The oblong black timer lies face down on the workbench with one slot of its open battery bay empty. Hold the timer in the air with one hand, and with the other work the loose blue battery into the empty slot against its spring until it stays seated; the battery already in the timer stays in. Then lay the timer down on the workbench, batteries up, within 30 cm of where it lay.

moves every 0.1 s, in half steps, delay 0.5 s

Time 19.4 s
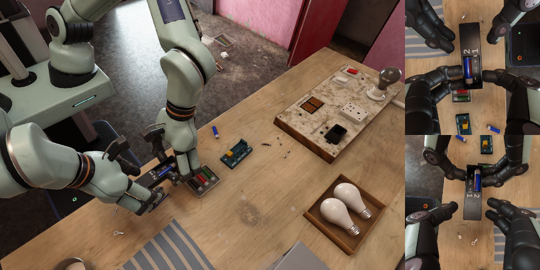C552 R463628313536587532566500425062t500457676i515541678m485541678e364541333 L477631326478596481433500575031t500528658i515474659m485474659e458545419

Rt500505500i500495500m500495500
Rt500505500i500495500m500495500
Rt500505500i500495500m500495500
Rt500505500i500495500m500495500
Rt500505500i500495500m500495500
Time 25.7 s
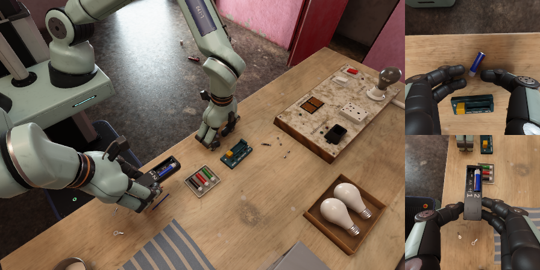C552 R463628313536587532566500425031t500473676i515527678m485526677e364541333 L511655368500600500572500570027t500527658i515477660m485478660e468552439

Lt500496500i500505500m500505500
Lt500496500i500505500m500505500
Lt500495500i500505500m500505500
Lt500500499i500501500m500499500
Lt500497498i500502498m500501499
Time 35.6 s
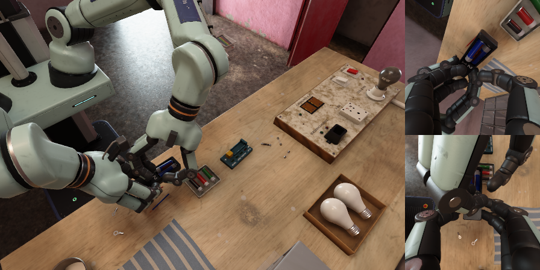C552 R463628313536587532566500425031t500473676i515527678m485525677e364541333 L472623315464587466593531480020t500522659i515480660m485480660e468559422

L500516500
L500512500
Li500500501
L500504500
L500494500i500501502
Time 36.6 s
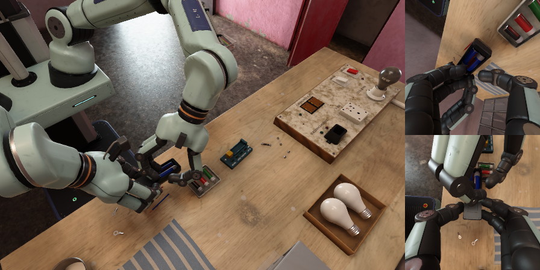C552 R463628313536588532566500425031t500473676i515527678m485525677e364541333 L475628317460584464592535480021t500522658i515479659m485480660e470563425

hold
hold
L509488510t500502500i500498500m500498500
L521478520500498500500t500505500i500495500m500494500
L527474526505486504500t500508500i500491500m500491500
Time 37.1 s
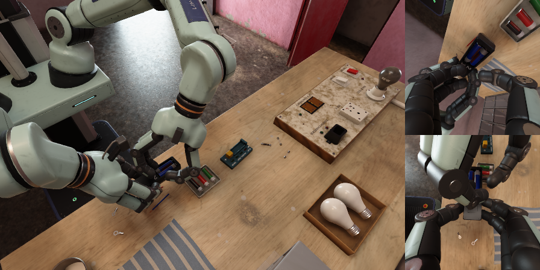C552 R463628313536587532566500425031t500473676i515527678m485525677e364541333 L474623316461585464592534480020t500522658i515480661m485480660e469561424

L525478527511470510500t500510501i500489500m500489500e499486521
Ri500472488 L516486520518452515500t500510501i500490501m500490501e497482522
L508498515525438519500e492476516
L503502511528430522500e489472513
L499502508528428522500t500501500e487472508
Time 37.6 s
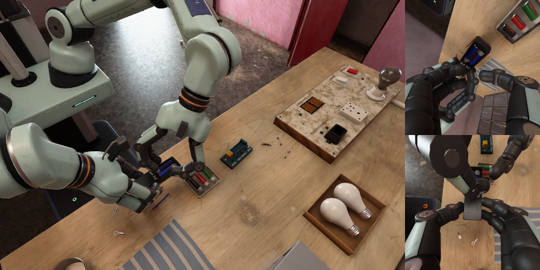C552 R463628313536587532566500425031t500473676i515527678m485525677e364541333 L477620319461585464592534481026t500525659i515477660m485476660e469559426

L503502509528428522500
L503502509528428522500
L501502511528428522500
L501502511528428522500
L503502509528428524500
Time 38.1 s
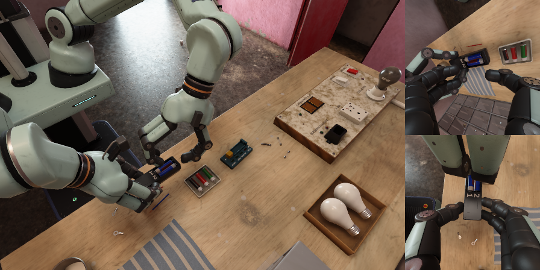C552 R463628313536587532566500425030t500473676i515526677m485525677e364541333 L480618324466586462580547537049t500537659i515466661m485465661e467554431

L503502509528428522500
L503502509528428522500
L501502509528428522500
L503502509530428523500
L503504509528428522500e491496482
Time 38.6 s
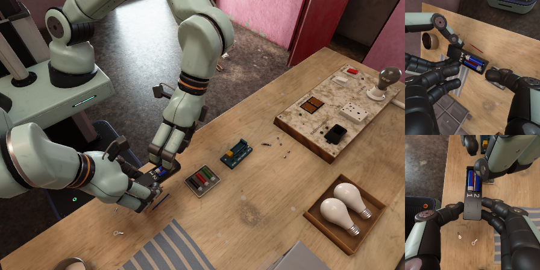C552 R463628313536587532566500425030t500473676i515526677m485525677e364541333 L481619327473590465527542587049t500536659i515465661m485465661e462546431

L497510503523440518500e496500486
L492520497518454515500
L487530489510474508500
L482538484503490503500
L484540486
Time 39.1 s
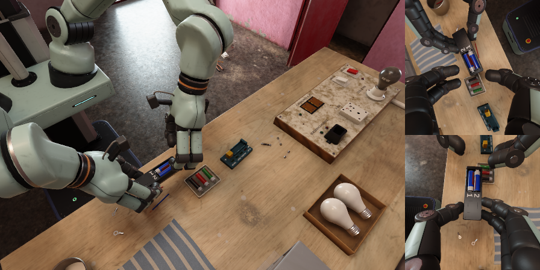C552 R463628313536587532566500425030t500473676i515526677m485525677e364541333 L482620329474593472458515589049t500536659i515465661m485465661e458542426

L487536489500500500500
L492526493
L495514496
hold
L498500499
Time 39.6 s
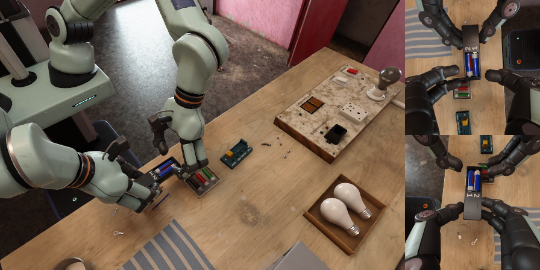C552 R463628313536587532566500425030t500473676i515526677m485525677e364541333 L479627327473593475433500574049t500536659i515465661m485465661e458543422

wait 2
L500500500t500499499i500501499m500501499
Lt500495499i500504499m500505499
hold
Li500505500m500505500
Lt500496500i500505500m500505500
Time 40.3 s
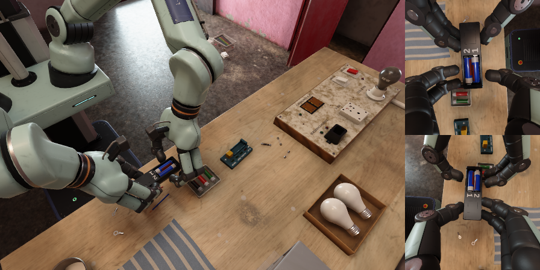C552 R463628313536587532566500425030t500473676i515526677m485525677e364541333 L477632326473593475433501574049t500536659i515465661m485465661e458545421

Lt500495500i500505500m500505500
Li500505500m500505500
Lt500499499i500502499m500502499
Lt500491495i500508496m500508496
Lt500483491i500514493m500514493
Lt500481490i500516492m500516492
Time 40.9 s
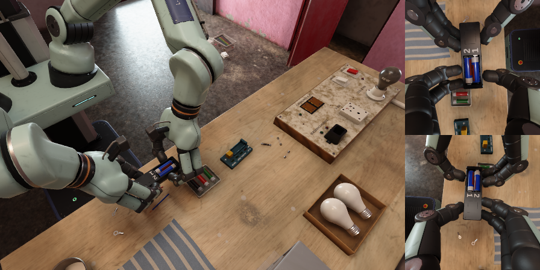C552 R463628313536587532566500425030t500473676i515526677m485525677e364541333 L477632326473593475433501574037t500531659i515471660m485472660e458545421

Lt500481491i500517493m500517493
hold
hold
Rt500518494i500484495m500487497 Lt500481491
Rt500502500i500498500m500499500
Rt500499500i500501500m500501500
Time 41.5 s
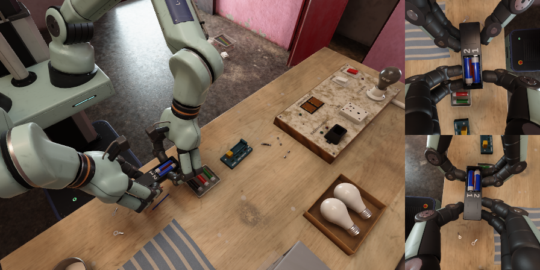C552 R463628313536587532566500425030t500473676i515526677m485525677e364541333 L477632326474593475433501574031t500528657i515474659m485474659e458545421

hold
Rt500500499m500500499
Rt500500499i500501500m500500499
Rt500496500i500504500m500504500
Rt500491500i500509500m500510500
Rt500487500i500511500m500513500
Rt500491500m500510500
hold
Rm500502501
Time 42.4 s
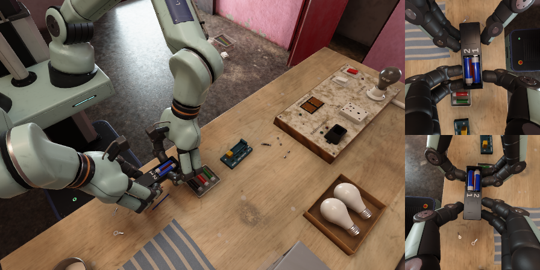C552 R463628313536587532566500425036t500470676i515529678m485527677e364541333 L477632326473593475433501574031t500528657i515474659m485474659e458545421

Rt500500501 L506500506
L520504517
L537510534
L553514549
L562516553500496500500
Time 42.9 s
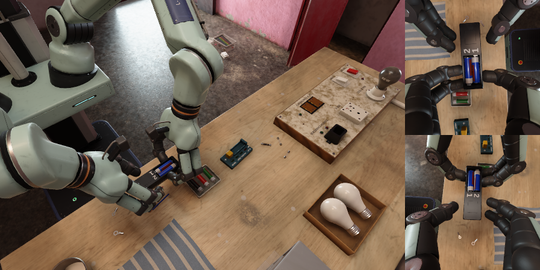C552 R463628313536587532566500425059t500458676i515540678m485540677e364541333 L477632326474593475433501574031t500528657i515474659m485474659e458545421

L564516543500486500500
L557512524502472501500
L551508498502454501500
L547504480501440498500
L544504470501434498500e492492491
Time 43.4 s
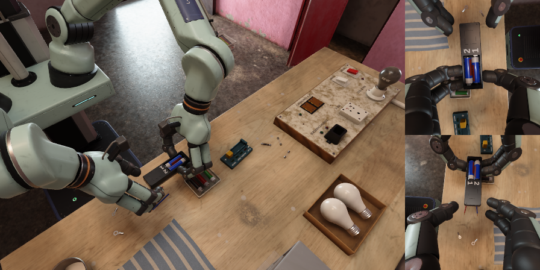C552 R463628313536587532566500425060t500458677i515540678m485541678e364541333 L484634332474593475433501574031t500528657i515474659m485474659e460546424

L542502468500432500500e489494484
L542502468500430500500e486492474
L542502468501430498500e484492467
L541500467501432498500e480494458
L543502466501432498500
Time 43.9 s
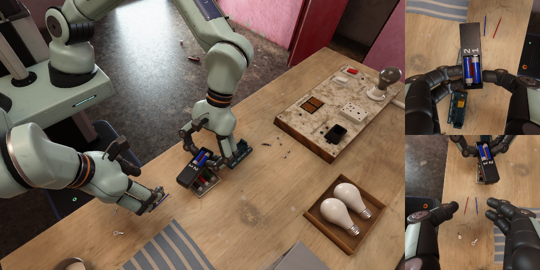C552 R463628313536587532566500425060t500458677i515540678m485541678e364540333 L500637336482593469413500549031t500528657i515474659m485474659e462547427

L543502466503432499500
L541504467501436498500
L535514470501442498500
L529526478501456498500
L515540486501476498500
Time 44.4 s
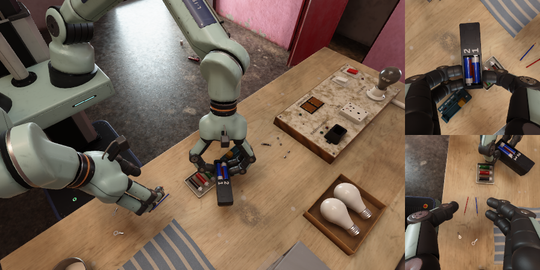C552 R463628313536587532566500425060t500458677i515540678m485541678e364541333 L512638328504594466401499487031t500528658i515474659m485474659e458546419

L506540496501490498500
L501526498
L500510500
L499504502
hold
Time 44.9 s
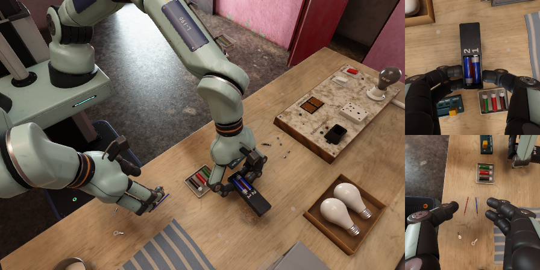C552 R463628313537587532566500425060t500458677i515540678m485541678e364541333 L523642320520594474422499437031t500528658i515474659m485474659e454551404

hold
hold
hold
L500506500498500499500
L500514500495500496500
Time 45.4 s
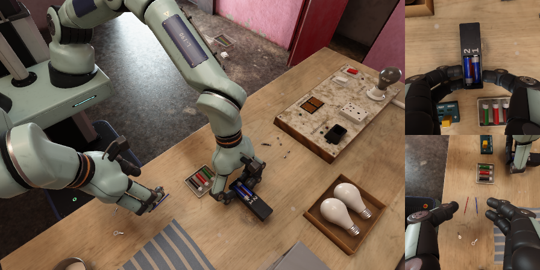C552 R463628313536587532566500425060t500458677i515540678m485541678e364541333 L523648319522594475425500434031t500528658i515474659m485474659e454554401

L499518502495500496500
L499518502495500496500
L500512500
hold
L500500500
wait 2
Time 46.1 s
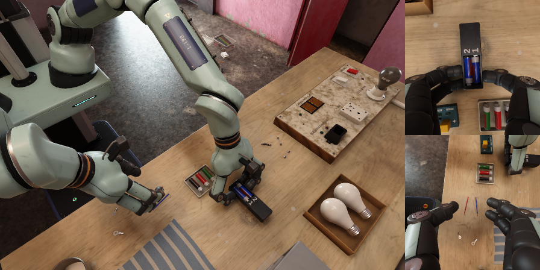C552 R463628313536587532566500425060t500458677i515540678m485541678e364541333 L524651320524593473425500434031t500528658i515474659m485474659e454553402

Lt500485494i500513495m500513496
Lt500495498i500505499m500505499
Lt500501500i500501500m500501500
Li500499500m500500499
Lm500499500
Lt500500499
Lt500502500i500497500m500497500
Lt500507501i500492500m500492500
Lt500509504i500490503m500490503
Lt500506503i500493503m500493503
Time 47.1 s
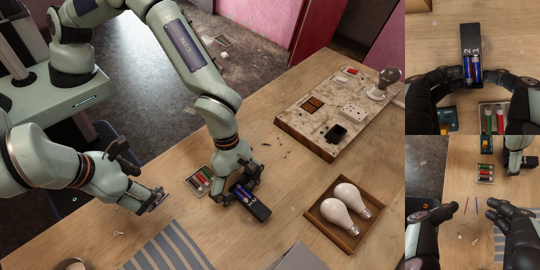C552 R463628313536587532566500425060t500458677i515540678m485541678e364541333 L524652320525593472425500434035t500530658i515472660m485473660e454553402

Lt500502502i500497502
Lt500500501i500500501m500497503
L500500500
L500490500
L500476500m500497502
L497450503m500499500
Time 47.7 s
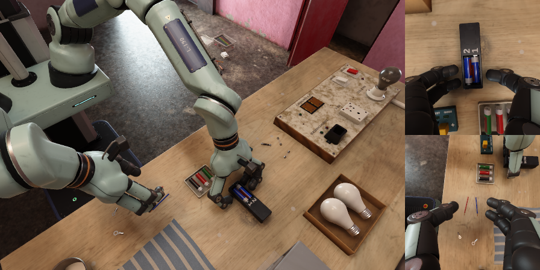C552 R463628313537587532566500425060t500458677i515540678m485541678e364541333 L524652320525593472425500434052t500539661i515463663m485465661e454553402

L491430508m500501499
L486418516
L482414521e481450532
L484426518e484460528
L487448513e487472519
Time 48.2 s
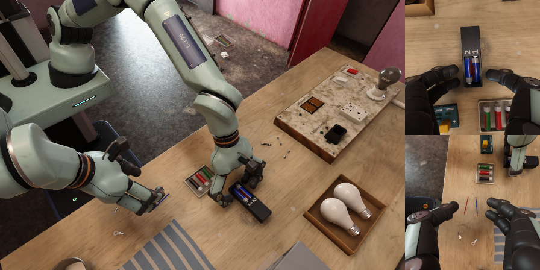C552 R463628313536587532566500425060t500458677i515540678m485541678e364541333 L524649320525593472425500434053t500538662i515463663m485462664e454552403

L494476506e493488508
L497492503e499496502
hold
L500500500
hold
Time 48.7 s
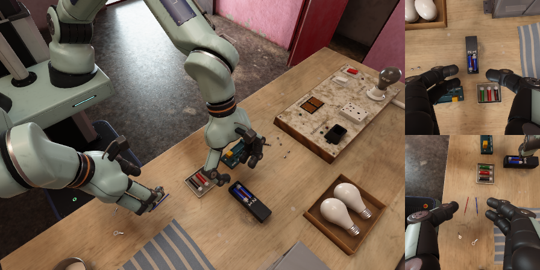C552 R463628313536587532567500425060t500458677i515540678m485541678e364541333 L520628324525593472425500434052t500538662i515463663m485463663e449540410

hold
hold
hold
hold
hold
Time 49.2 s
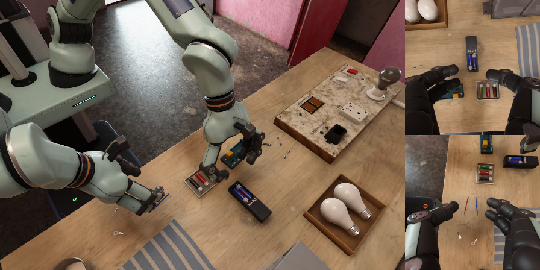C552 R463628313536587532566500425060t500458677i515540678m485541678e364541333 L519626324525593472425500434052t500538662i515463663m485463663e448538411

hold
hold
hold
hold
hold
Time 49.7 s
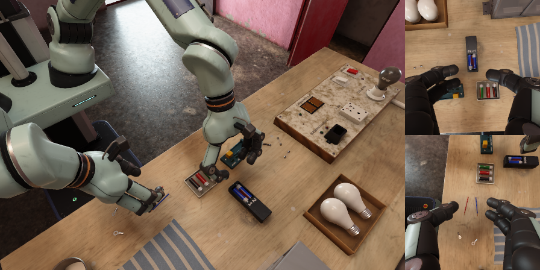C552 R463628313536587532566500425060t500458677i515540678m485541678e364541333 L519626324525593472425500434052t500538662i515463663m485463663e448538411

done
